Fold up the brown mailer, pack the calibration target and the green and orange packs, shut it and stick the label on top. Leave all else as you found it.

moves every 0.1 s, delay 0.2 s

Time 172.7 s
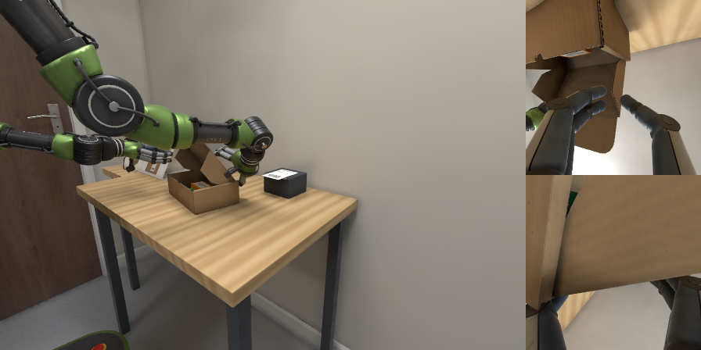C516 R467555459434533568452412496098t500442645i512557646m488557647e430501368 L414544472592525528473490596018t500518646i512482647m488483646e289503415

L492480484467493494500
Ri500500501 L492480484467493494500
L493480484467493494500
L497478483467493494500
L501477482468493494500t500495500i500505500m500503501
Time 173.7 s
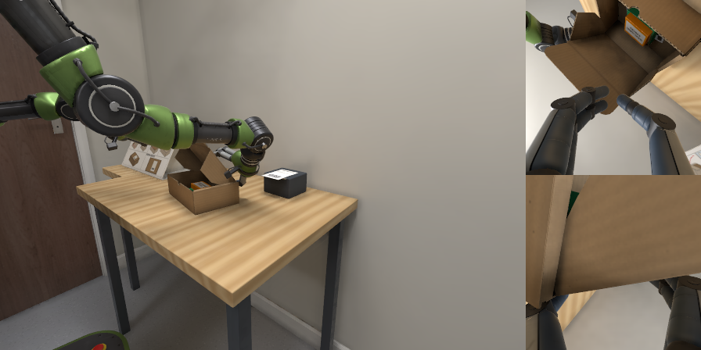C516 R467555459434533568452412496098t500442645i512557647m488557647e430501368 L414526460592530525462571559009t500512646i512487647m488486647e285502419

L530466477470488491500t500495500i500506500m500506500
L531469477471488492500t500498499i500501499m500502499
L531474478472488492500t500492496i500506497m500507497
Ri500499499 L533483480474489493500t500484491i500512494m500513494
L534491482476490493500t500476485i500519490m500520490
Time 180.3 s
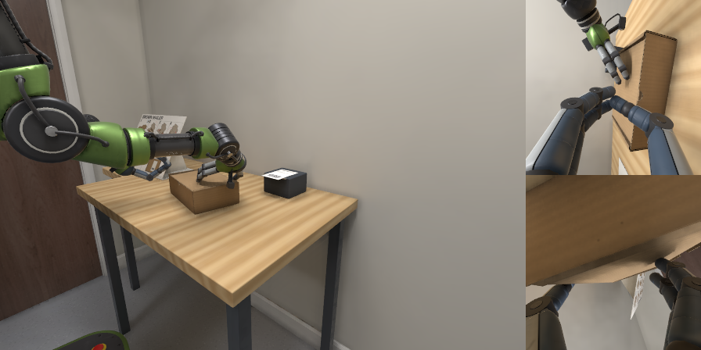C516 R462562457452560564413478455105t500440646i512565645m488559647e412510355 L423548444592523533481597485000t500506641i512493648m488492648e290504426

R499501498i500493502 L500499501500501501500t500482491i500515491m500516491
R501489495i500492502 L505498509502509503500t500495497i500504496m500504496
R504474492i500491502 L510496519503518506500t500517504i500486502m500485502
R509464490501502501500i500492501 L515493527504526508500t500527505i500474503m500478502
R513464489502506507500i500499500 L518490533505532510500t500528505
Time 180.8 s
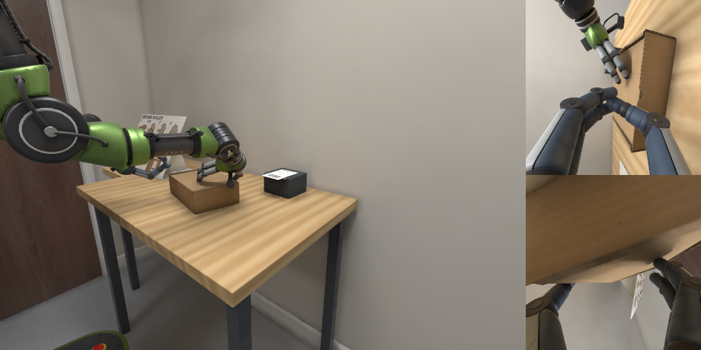C516 R462559456452560564413478455102t500440646i512559647m488559647e411510354 L424548446593526527477597488000t500501638i512495645m488495645e292505422

R517474488503512514500t500507500i500495500m500493500 L519489535506536511500t500520502i500483501m500482501
R522486489505517521500t500511500i500490500m500489500 L520489537506538511500t500510501m500490500
R526496490506521526500t500511500m500489500 L520489538506538512500t500504501i500497500
R528501491506523528500t500511500i500490500m500489500 L521489538506538512500t500500501i500500499m500498500
R528503491506524529500t500511500i500490500m500489500 L521488538506538512500t500499501
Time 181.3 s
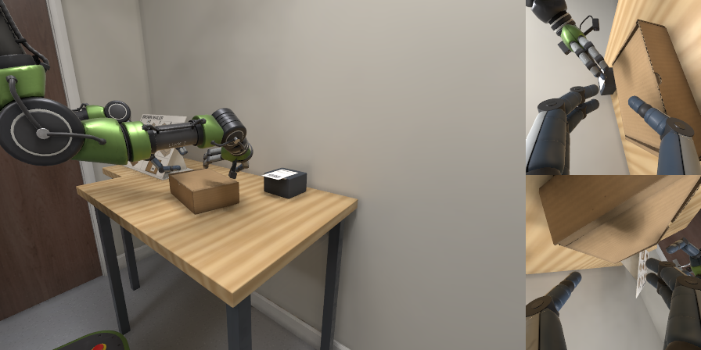C516 R469550452453548574413463468084t500449646i512549647m488551647e413510352 L432545459591539486462592509042t500531644i512471647m488471647e316511418

R528503491506525530500t500511500i500490500m500489500 L521488538506538512500m500501500
R528503491506525530500t500511500i500489500m500488500 L521488538506538513500
R528503491507525530500t500512500i500488500m500488500 L522489538506538513500t500499501i500501500
R528504491506525529500t500512499i500487499m500488499 L519490531505531511500m500501499
R527504491506525530500t500513499i500487499m500488499 L512492520504520507500
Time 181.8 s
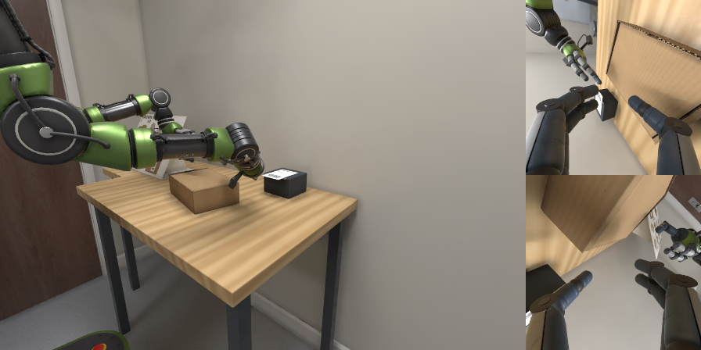C516 R481551450466524591428431491053t500465646i512535647m488535647e416510352 L440541473565555448459584536041t500530645i512472647m488471647e346510441

R526504491506525530500t500504499i500496499m500497499
R526503490506525530500t500512497i500491498m500491498
R526502490506525529500t500503500i500497500m500496500
R526502492506525529500m500497501
R527503493506525530500t500500501i500499501m500500501 L500500500500500500500
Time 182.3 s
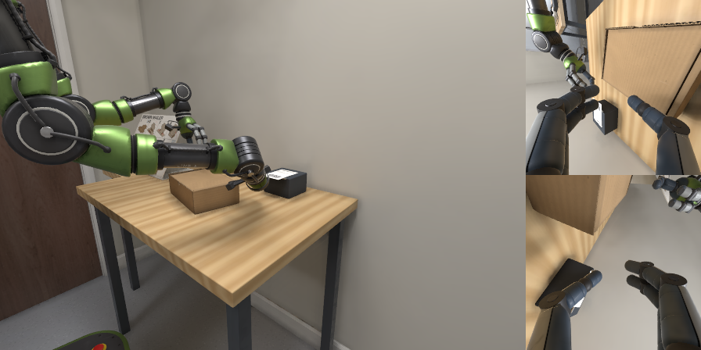C516 R491552447489509599457410504029t500478644i512523646m488524645e417510351 L443540478552560439461580546039t500529646i512472647m488472646e355506449

R527503493507526530500t500511497i500491498m500492498
R523502493505521525500t500502500i500498500m500498500
R514501495503514516500t500497501i500501500
Rm500503501
hold
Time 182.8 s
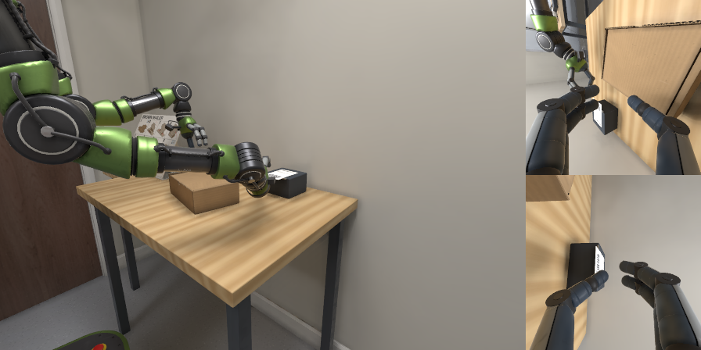C516 R503553445521503598498400504020t500482644i512518646m488519646e418509351 L443540478552560439461580546039t500529646i512472647m488472646e355506449

hold
hold
hold
R502512511t500501500
R505524523t500505498i500497499m500497499
R507528531t500501500i500500501m500499500
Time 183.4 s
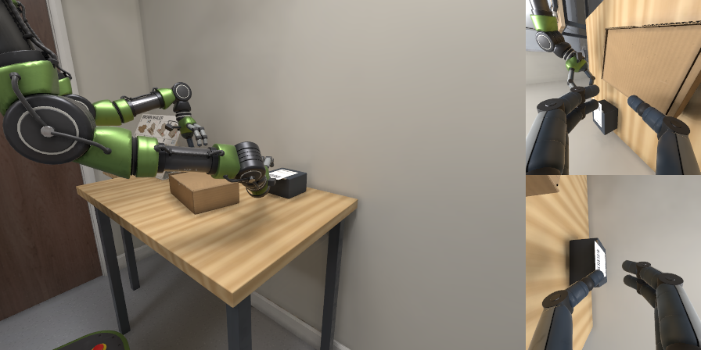C516 R504553445523504597501400504026t500478645i512521646m488521646e418509351 L443540478552560439461580546039t500529646i512472647m488472646e355506449

R508523533t500504499i500497500m500497500
R507514531500500500500t500507498i500495499m500495499
R506507528t500500501i500499499m500501500
R503502519t500502499i500497499m500498499
R501500510t500496502i500502501m500502501
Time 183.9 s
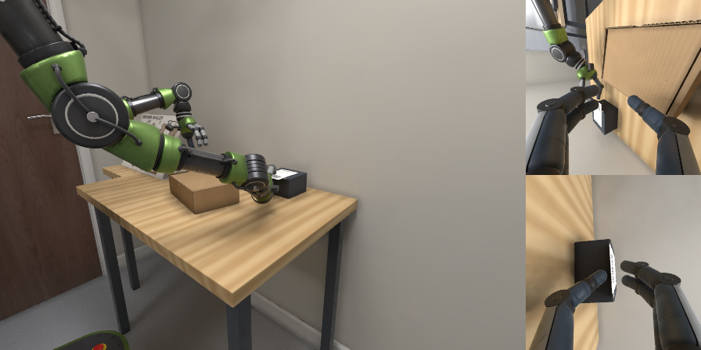C516 R507562458523503597501400503016t500484644i512517646m488517646e429504361 L443540479552560439461580546039t500529646i512472647m488472646e355506449

Rt500502500i500499500m500498500
Rt500500501i500499501m500499501
Rt500504501i500496501m500496501
hold
Rt500504500i500495500m500495500
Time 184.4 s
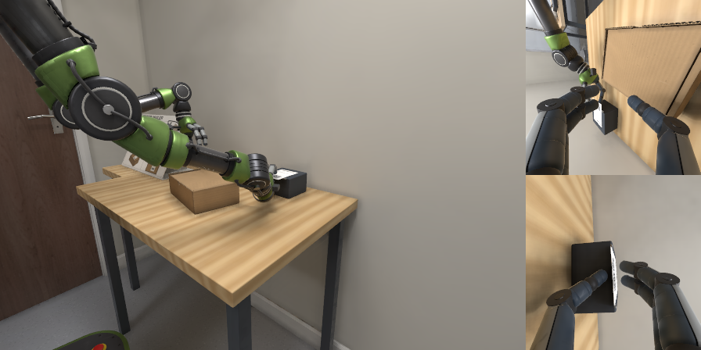C516 R507562460523503597501400503016t500483645i512516646m488517646e431502363 L443540478552560439461580546039t500529646i512472647m488472646e355506449

Rt500506500i500494500m500494500
Rt500506500i500494500m500494500
Rt500505500i500495500m500495500
Rt500506500i500494500m500494500
R499498500t500504500m500494500
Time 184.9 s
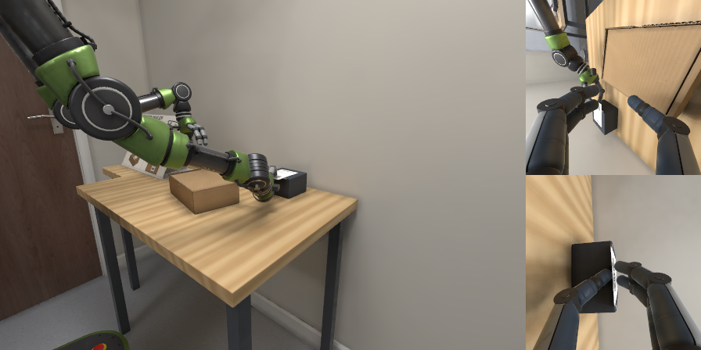C516 R507562460523503597501400503003t500490646i512509647m488510647e431502363 L443540478552560439461580546039t500529646i512472647m488472646e355506449

R499494500t500504498i500496498m500497498
R500489500t500508495i500493496m500495496
R500482500t500511494i500491495m500493496
R499476499i500492496m500494497
R499469498
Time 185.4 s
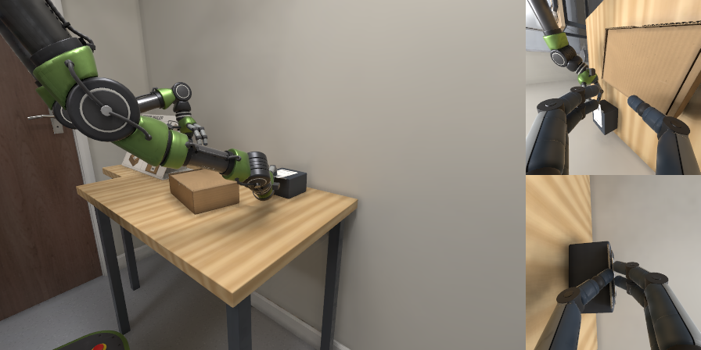C516 R507560461523503597501400503000t500493645i512507647m488507646e430503363 L443540479552560439461580546039t500529646i512472647m488472646e355506449

R499465498i500492497
R499463499
R499464500m500493498
R499474500
R499484500
